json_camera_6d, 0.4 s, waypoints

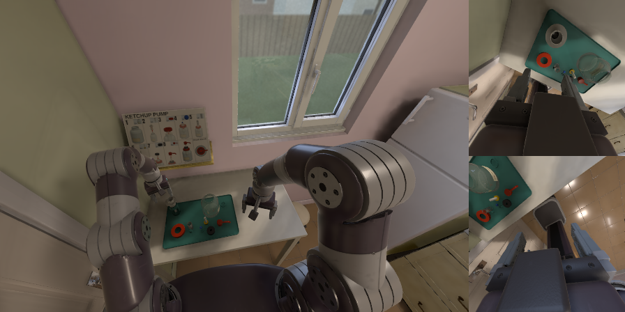R 92 221 620, -1 73 68, 97 16 -16, 94. L -363 208 798, 0 75 66, 87 -33 37, 64. Base. Camera 979, 0 -73 -68
{"right": {"position": [0.092, 0.221, 0.620], "rotation": [0.230, -0.662, 0.713, 0.973, 0.163, -0.163], "gripper": 0.094}, "left": {"position": [-0.363, 0.208, 0.798], "rotation": [-0.497, -0.576, 0.649, 0.868, -0.330, 0.371], "gripper": 0.064}, "base": [0.000, 0.000, 0.000]}

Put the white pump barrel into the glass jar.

{"right": {"position": [0.091, 0.221, 0.620], "rotation": [0.230, -0.662, 0.714, 0.973, 0.161, -0.164], "gripper": 0.094}, "left": {"position": [-0.375, 0.238, 0.904], "rotation": [-0.652, -0.510, 0.561, 0.758, -0.435, 0.485], "gripper": 0.064}, "base": [0.000, 0.000, 0.000]}
